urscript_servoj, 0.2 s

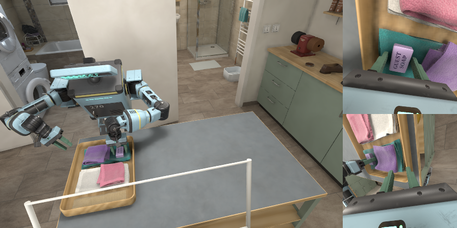R joints 115 49 -69 106 -73 79 -126, 508 -147 126, 2 53 -85, 6 -85 -53, 33. L joints 116 32 -80 101 86 -98 71, 512 129 35, 0 0 -100, 3 -100 0, 62. Torso joints 337. Base. Camera 1361 363 910, -80 8 -60, 13 99 -4
servoj([2.0114, 0.8556, -1.1993, 1.8515, -1.2814, 1.3805, -2.1996]) # right
rq_move(178) # right
servoj([2.0198, 0.5532, -1.3909, 1.7640, 1.5044, -1.7102, 1.2330]) # left
rq_move(110) # left
set_torso([0.337])
set_base([0.000, 0.000, 0.0000])

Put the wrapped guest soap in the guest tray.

servoj([2.0199, 0.5533, -1.3909, 1.7643, 1.5043, -1.7103, 1.2322]) # left
